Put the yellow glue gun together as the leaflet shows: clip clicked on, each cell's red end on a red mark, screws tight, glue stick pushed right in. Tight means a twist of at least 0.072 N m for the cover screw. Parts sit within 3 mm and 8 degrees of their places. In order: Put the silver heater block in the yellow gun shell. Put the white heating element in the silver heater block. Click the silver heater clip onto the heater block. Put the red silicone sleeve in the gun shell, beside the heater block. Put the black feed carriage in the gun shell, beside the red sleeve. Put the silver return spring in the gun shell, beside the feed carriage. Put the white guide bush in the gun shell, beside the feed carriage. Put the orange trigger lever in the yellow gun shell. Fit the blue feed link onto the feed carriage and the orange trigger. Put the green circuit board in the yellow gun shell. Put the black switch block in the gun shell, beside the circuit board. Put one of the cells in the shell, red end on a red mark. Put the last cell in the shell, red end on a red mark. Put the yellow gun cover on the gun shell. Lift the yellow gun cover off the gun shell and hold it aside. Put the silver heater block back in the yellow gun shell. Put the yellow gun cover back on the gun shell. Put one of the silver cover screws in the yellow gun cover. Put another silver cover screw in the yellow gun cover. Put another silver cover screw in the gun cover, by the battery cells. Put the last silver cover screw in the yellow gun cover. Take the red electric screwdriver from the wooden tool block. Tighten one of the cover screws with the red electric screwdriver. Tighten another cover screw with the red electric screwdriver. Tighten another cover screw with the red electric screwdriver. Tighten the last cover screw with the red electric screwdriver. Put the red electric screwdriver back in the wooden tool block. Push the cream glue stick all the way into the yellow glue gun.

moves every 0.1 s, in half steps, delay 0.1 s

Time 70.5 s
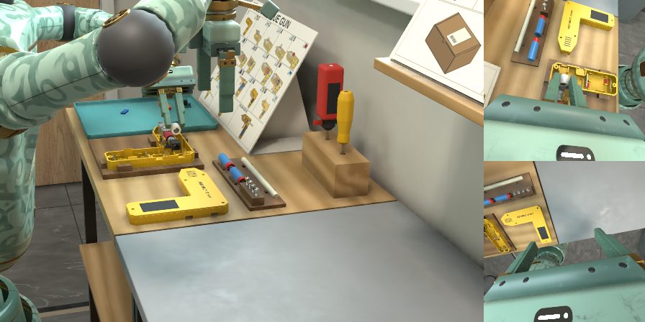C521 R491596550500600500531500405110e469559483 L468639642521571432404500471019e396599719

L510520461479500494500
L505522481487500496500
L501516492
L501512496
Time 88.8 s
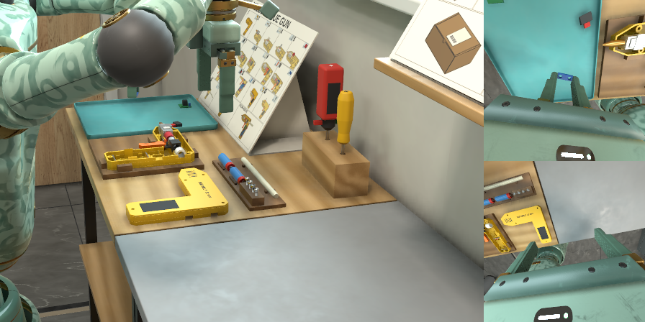C521 R491596550500600500531500405110e469558483 L438638699499600501496501400028e371587723

L544500394500480500500
L544500394500480500500e606498483
L542500393498480500500
L541500395498480500500
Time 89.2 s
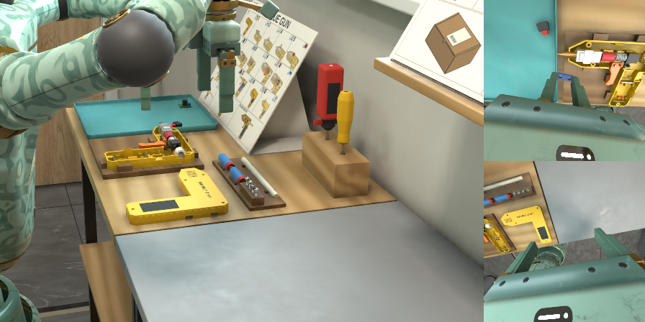C521 R491596550500600500531500405110e469559483 L449638674498600502513502401028e393587721

L540502401498480500500
L537504409498482498500
L528512426498486498500
L522518441498488500500
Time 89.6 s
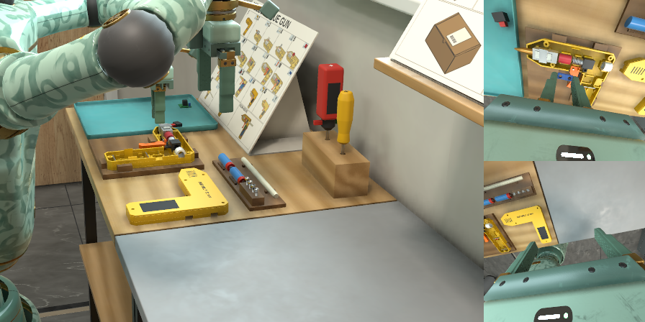C521 R491596550500600500531500405110e469559483 L457639655498600501526502403028e416588712

L514522464498492500500
L507522483498496498500
L501516494
L500510498500498500500
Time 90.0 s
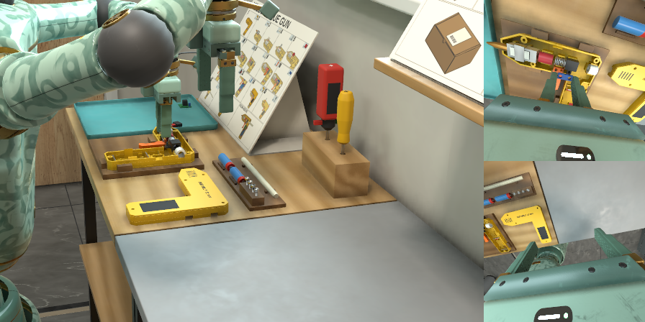C521 R491596550500600500531500405110e469559483 L461644646499600501532501405028e423592707

L500506500
L500504500
L498502500
hold
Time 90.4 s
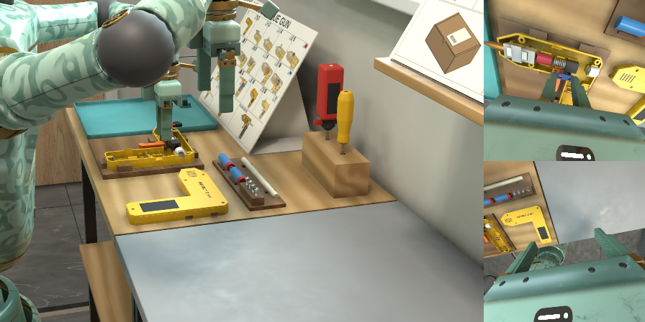C521 R491596550500600500531500405110e469559483 L461645646499600501533501406028e424593706

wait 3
L500498502
hold
L500500500
hold
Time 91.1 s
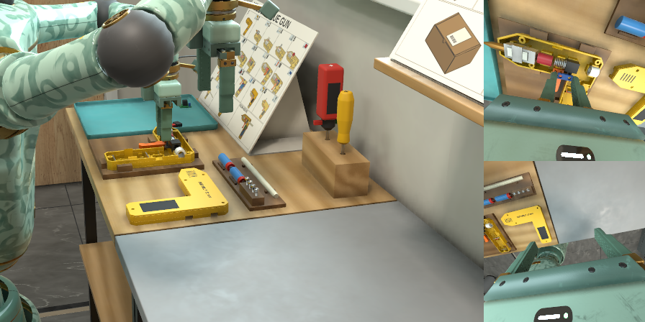C521 R491596550500600500531500405110e469559483 L461646646499600501533501406028e423593707

hold
hold
L500504500501502496500
L500508498501502494500
L500508500
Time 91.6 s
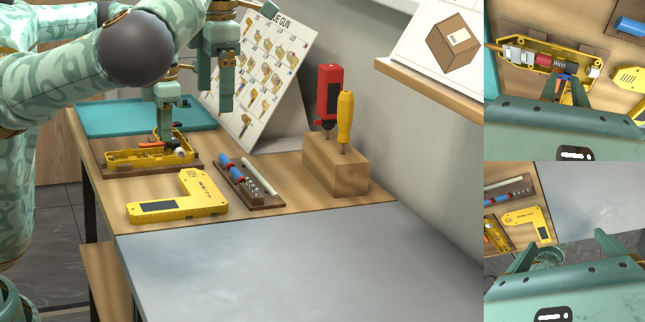C521 R491596550500600500531500405110e469559483 L461646646501600501532501405028e423594707

L498506500
L498504500
L500502500
L500502500
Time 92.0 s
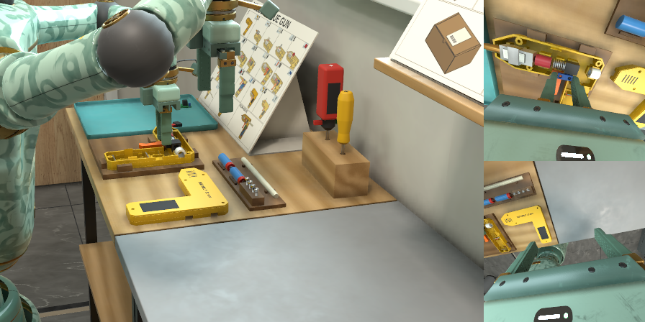C521 R491596550500600500531500405110e469559483 L461648646501600501532501405028e423595707

hold
hold
hold
L498498500500500500503
hold
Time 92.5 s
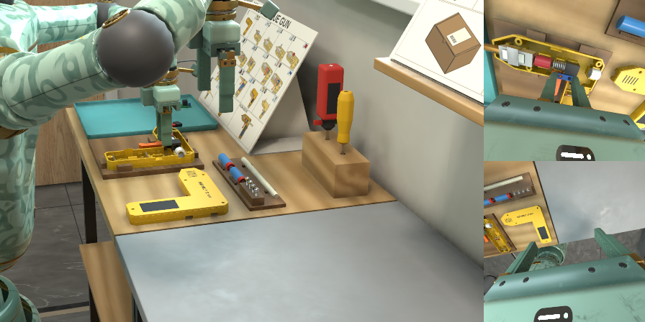C521 R491596550500600500531500405110e469559483 L461648646501600501532501405028e423595707

hold
hold
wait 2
L500480500500498500500
L499464508500494500493
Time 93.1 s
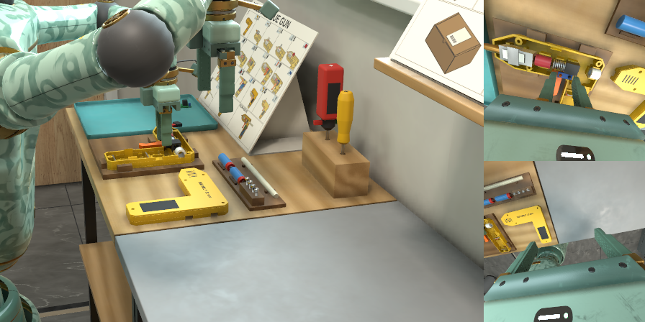C521 R491596550500600500531500405110e469559483 L461648646501600501532501405031e423595707

L500464536500482500500
L503470569500468500500
L505482596500456500500
L506494612500450500500
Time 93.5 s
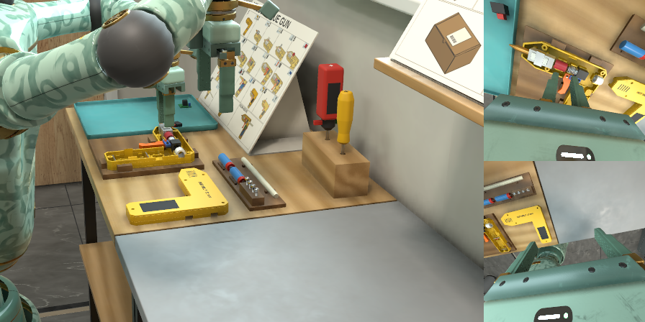C521 R491596550500600500531500405110e469559483 L462640657501600501549500413024e418591711

L507500617500450502500
L507500619500450502500
L507500619500450500500
L505500618500450500500
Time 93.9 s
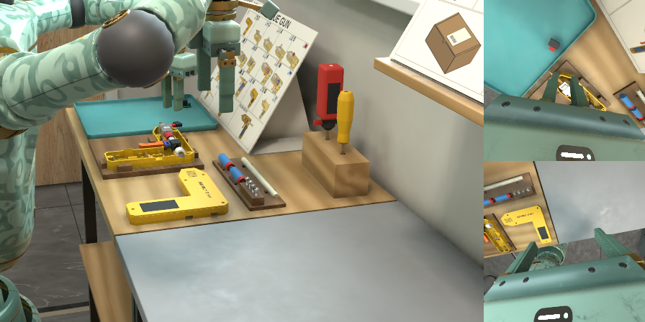C521 R491596550500600500531500405110e469559483 L463640683500600500579500438024e403591718

L507500621500448500500
L507500619502448500500
L507500619502450500500
L507500619500450500500
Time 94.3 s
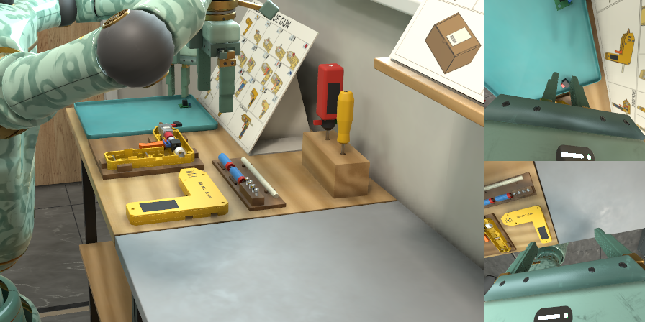C521 R491596550500600500531500405110e469559483 L464640709499600500596501473024e394591721

L508504615500452500500
L508512603502456500500
L506524578502462498500
L503536553502468498500
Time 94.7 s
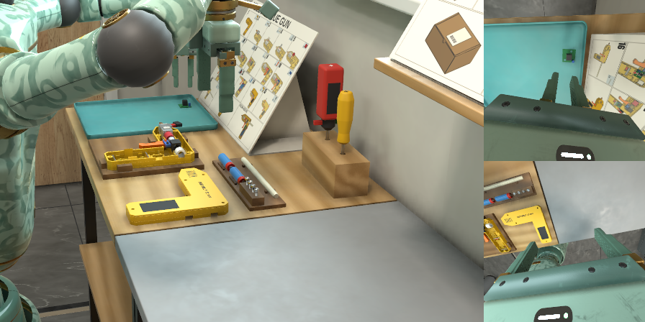C521 R491596550500600500531500405110e469559483 L465642733499600499600501509024e395591721

L503536531502478500500
L502530512502486500500
L502518502
L500508498
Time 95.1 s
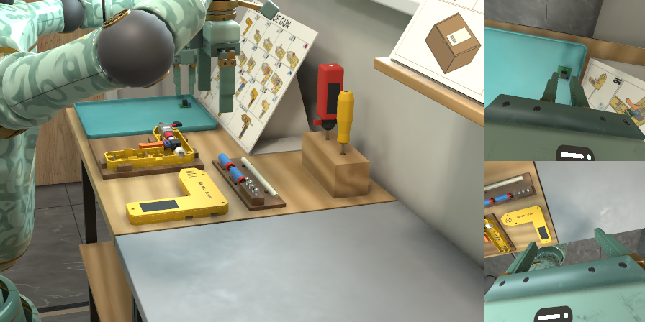C521 R491596550500600500531500405110e469559483 L465649739499600499597501523024e396594720

L500504498
hold
hold
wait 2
L498506500500498500500
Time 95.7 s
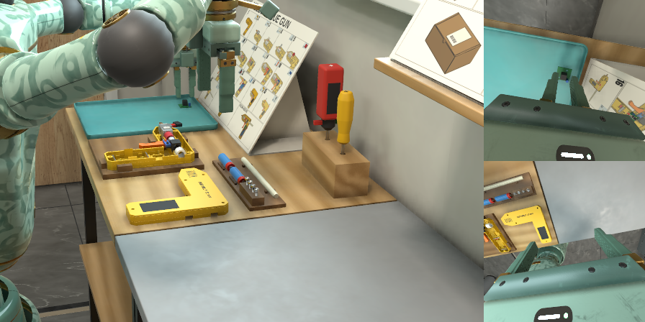C521 R491596550500600500531500405110e469559483 L465651739499600500597501524024e396595720

L496512501
L498512502
L500508500
L500506500
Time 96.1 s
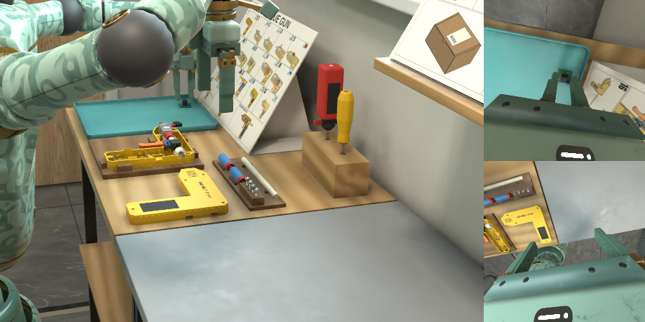C521 R491596550500600500531500405110e469559483 L465653740499600500597501525024e396596720

L498504500
L498502500
hold
L498500500498498500486
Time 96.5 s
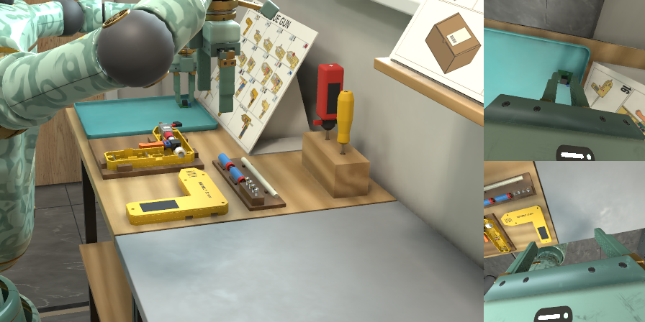C521 R491596550500600500531500405110e469559483 L465654740499600500597501524024e396596720

hold
L500500500500500500500
hold
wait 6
L498482500
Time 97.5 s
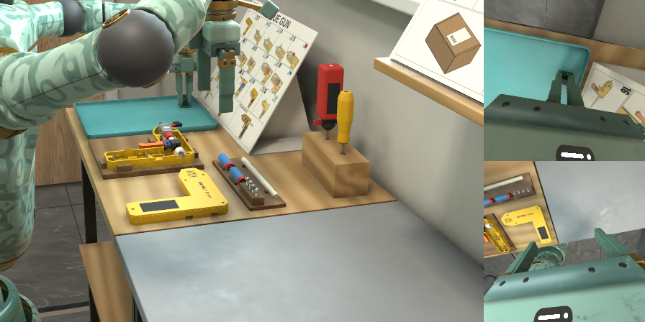C521 R491596550500600500531500405110e469559483 L465654740499600499597501525011e396596720

L498464500500502500500
L498452498500510498500
L499450494500520500500
L497454479500534500500
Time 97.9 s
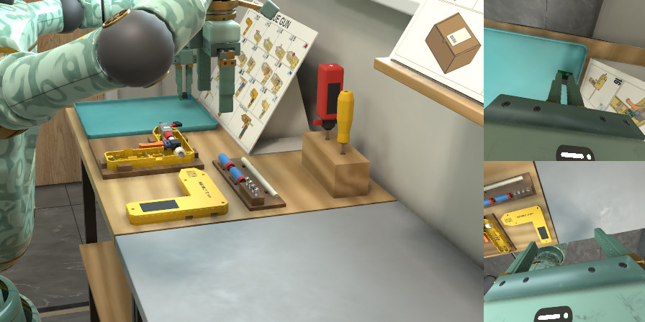C521 R491596550500600500531500405110e469559483 L465648739500600499598500522011e396594720

L496458461500546500500
L493468442502554500500
L494480428500562500500
L493490422500564500500
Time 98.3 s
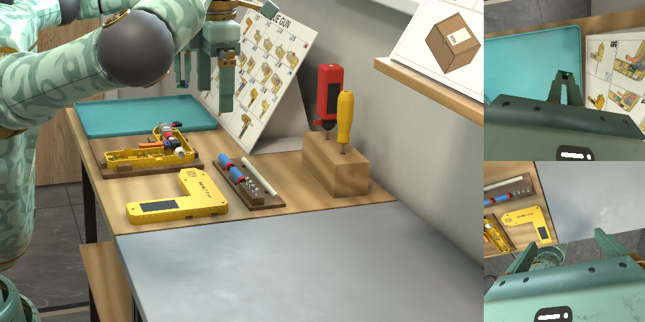C521 R491596550500600500531500405110e469559483 L465639731500600500599500489011e394589721

L491496418500564500500
L491500418500566502500
L492500416500566502500
L492500416498566500500
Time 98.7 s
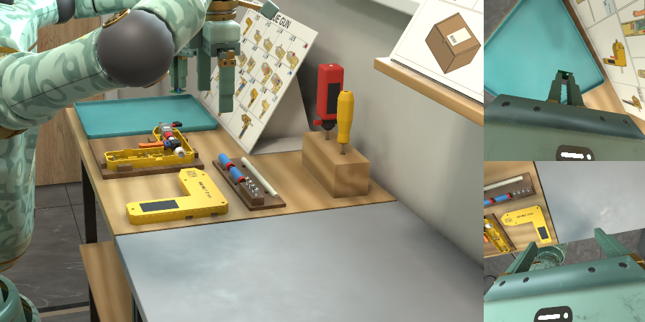C521 R491596550500600500531500405110e469559483 L463638714499600501582501442011e392589721

L491498418498566500500e515490496
L493498420500564500500
L493500418498564500500
L491500418498566502500
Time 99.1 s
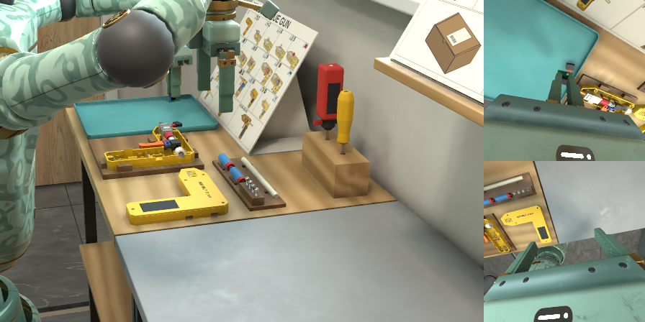C521 R491596550500600500531500405110e469559483 L462638695499600501543501410011e395587720

L491498418500566502500
L491498418500564500500
L493500420498564500500
L493500420498564500500
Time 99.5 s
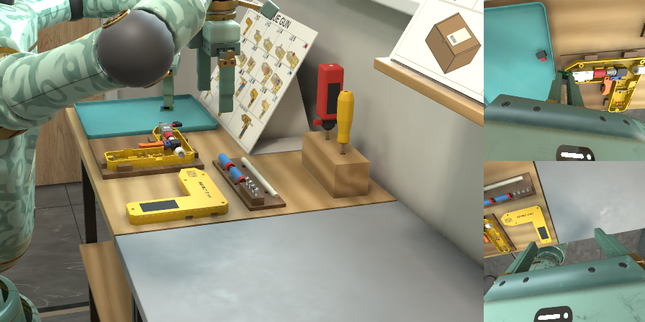C521 R491596550500600500531500405110e469559483 L461638679499600501499501400011e403586718

L491498418500564500500
L491498418500564500500
L491500418498564500500
L491502418498566500500
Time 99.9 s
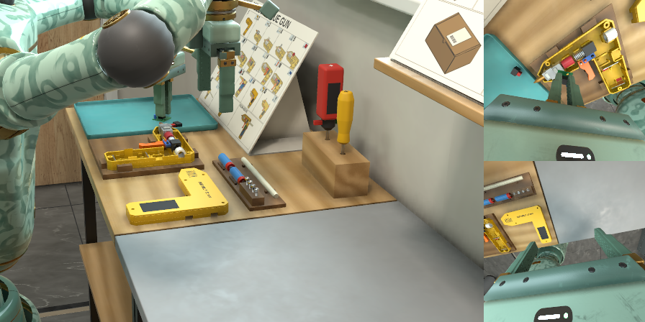C521 R491596550500600500531500405110e469559483 L459638659499600501446501416011e414585713

L493506422498564500500
L493514430500556500500
L493522444500548500500
L496526465498538500500
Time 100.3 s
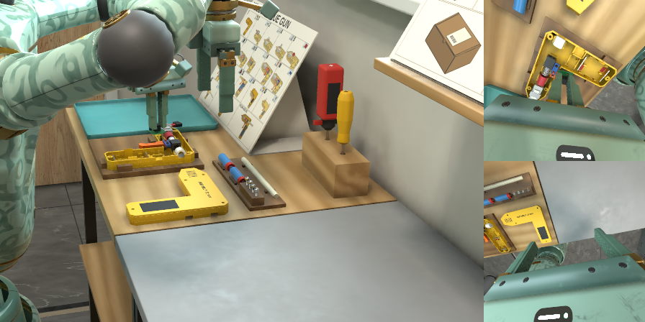C521 R491596550500600500531500405110e469559483 L458640642500600502413500450011e426584705

L499524484498524500500
L499518496498512500500
L498510498
L498506500500500500500
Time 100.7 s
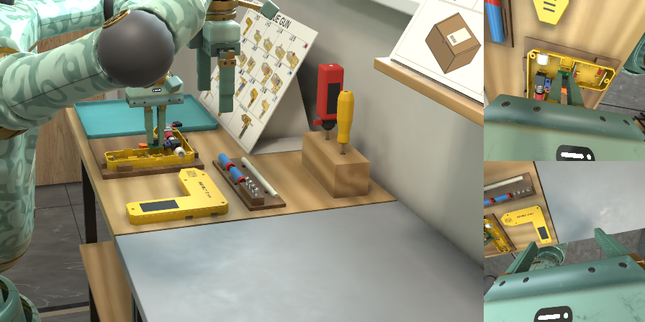C521 R491596550500600500531500405110e469559483 L458645637500600501405500470011e429586702

L500504500
L500502500
hold
hold
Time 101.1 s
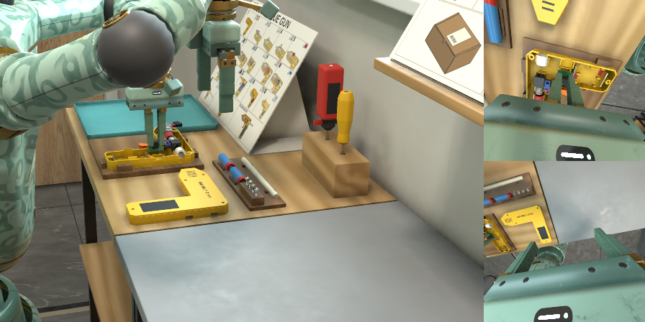C521 R491596550500600500531500405110e469559483 L458646637500600501405500470011e429587702

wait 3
L498502500502500500500
L498508500
L500510500502500500500
L500510500502500500500
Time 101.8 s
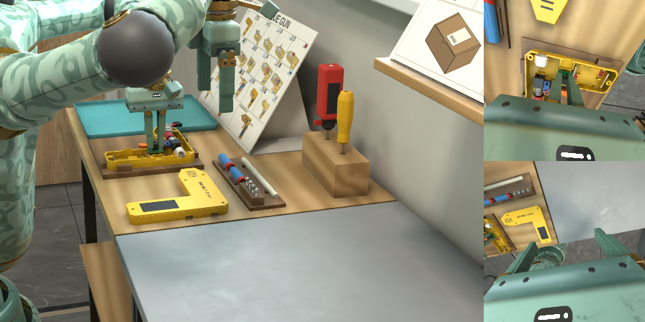C521 R491596550500600500531500405110e469559483 L458647637499600502405500470011e430587702

L500510500
L500508500
L498506500
L498504500
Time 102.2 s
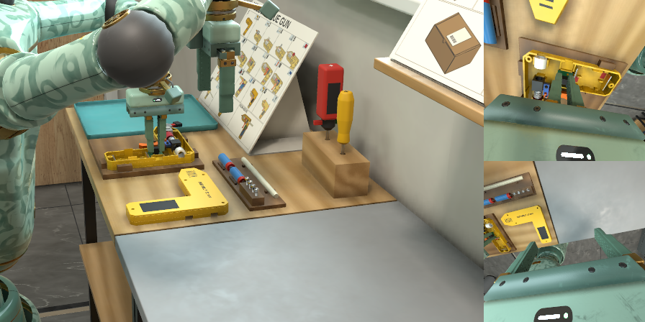C521 R491596550500600500531500405110e469559483 L458650637499600503405500470011e430588701

hold
hold
L500500500500500500504
hold
hold
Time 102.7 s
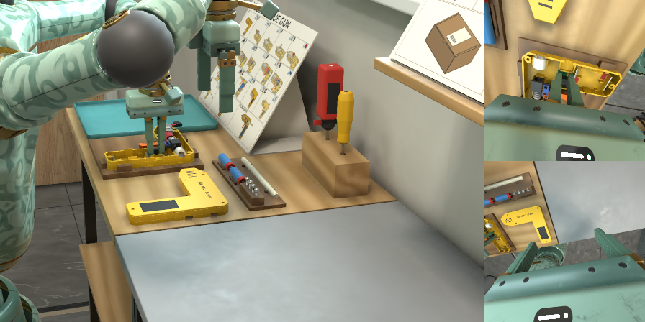C521 R491596550500600500531500405110e469559483 L458650637499600503405500470011e430588701

L498498500
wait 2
L498484500
L500468502500502500500
L500460512500510500500
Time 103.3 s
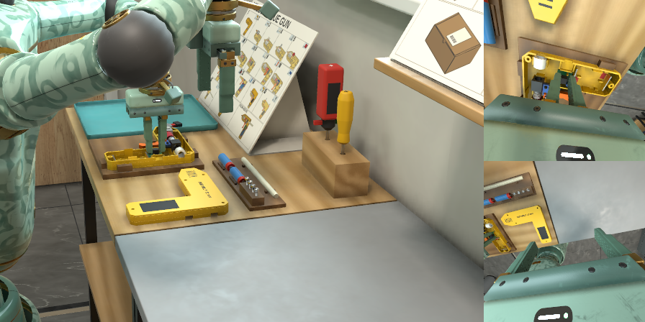C521 R491596550500600500531500405110e469559483 L458649637499600503405500470015e430588701

L500460526500520500519
L502470551500532500500
L506484574500542500500
L507494592500550500500
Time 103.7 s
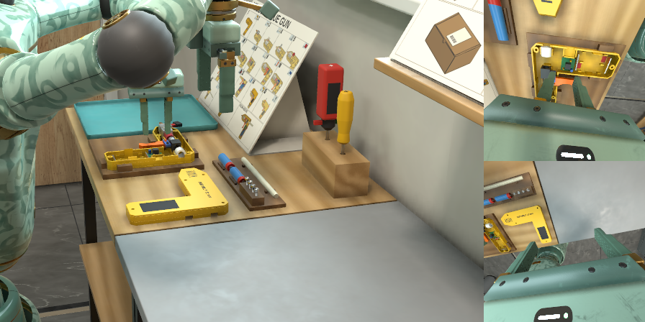C521 R491596550500600500531500405110e469559483 L458641643500600502401500485034e425581705

L507498605500556500500
L507498607500558500500
L507498607502558500500
L509500609502560500500
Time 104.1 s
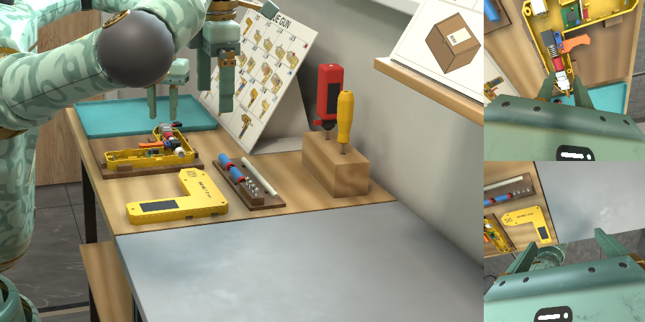C521 R491596550500600500531500405110e469559483 L459640665500600501403500526034e409579715

L507502605502558500500
L507508596502554500500
L506516586502548500500
L504528563502540500500
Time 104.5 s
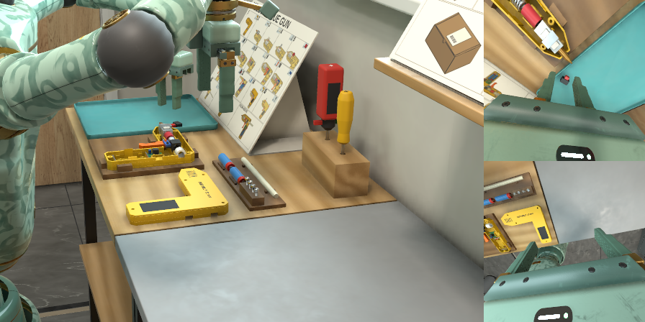C521 R491596550500600500531500405110e469559483 L460641686500600501421500561034e396578719

L503536541502532500500
L503534521502522500500
L501526508500516500500
L500514502
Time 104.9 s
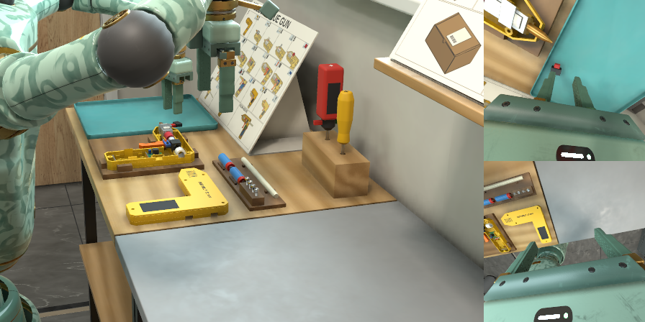C521 R491596550500600500531500405110e469559483 L461648698500600501443499582034e394581720

L498506500
L498504498
hold
L500500500
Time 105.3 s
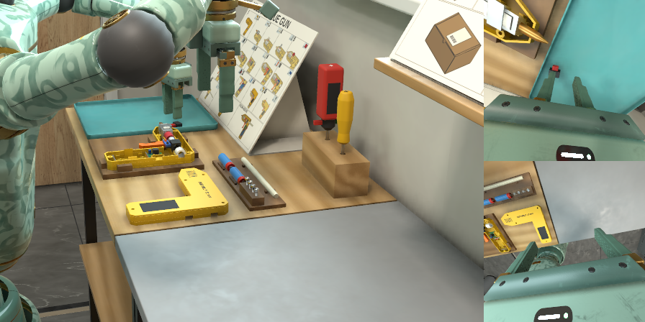C521 R491596550500600500531500405110e469559483 L461651699500600500445499584034e394582720

L500500500
hold
hold
L500506500502502500500
L500512500
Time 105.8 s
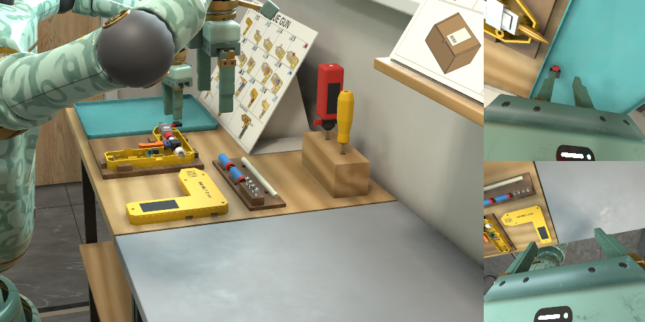C521 R491596550500600500531500405110e469559483 L461651698500600501445499584034e394582720

L500510500
L498506502
L497502506
L494502509
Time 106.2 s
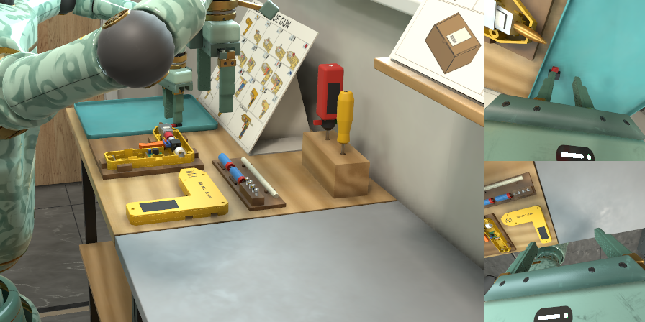C521 R491596550500600500531500405110e469559483 L461653699500600501446499584035e395583720

L494502513
L494502513
L494500513
L494500513500500500500
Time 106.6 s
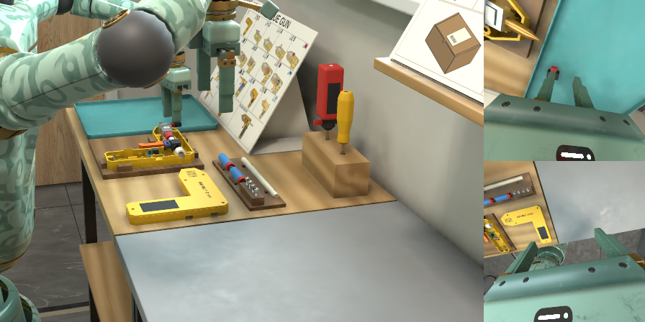C521 R491596550500600500531500405110e469559483 L460653701500600501446499584035e393583721

L496500513
L496500512
L497490506
L501480496
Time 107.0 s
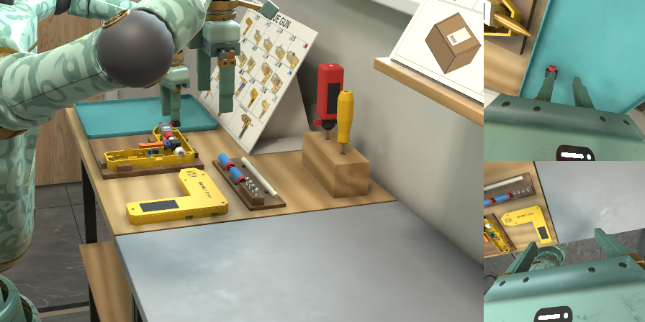C521 R491596550500600500531500405110e469559483 L459653704500600501446499584034e392583721

L509482479
L515492468
L515500472
L509502481
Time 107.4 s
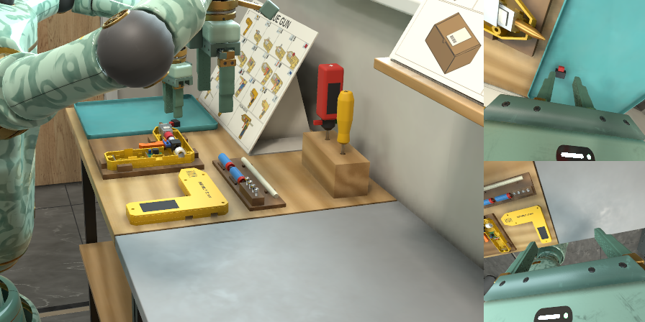C521 R491596550500600500531500405110e469559483 L462651699500600501446499584034e394582720

L506500489
L503500492
hold
L500498498
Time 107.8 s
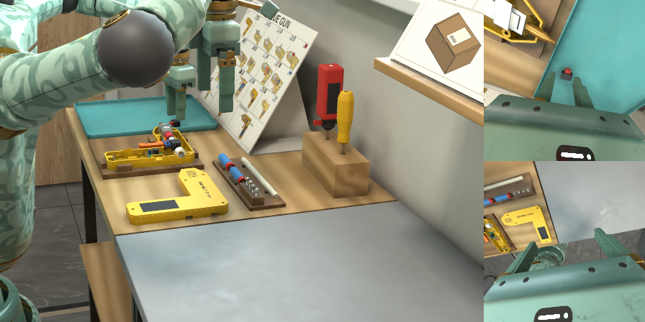C521 R491596550500600500531500405110e469559483 L463651697500600501446499584034e397582720

L500498498
hold
hold
L497506506500502500500
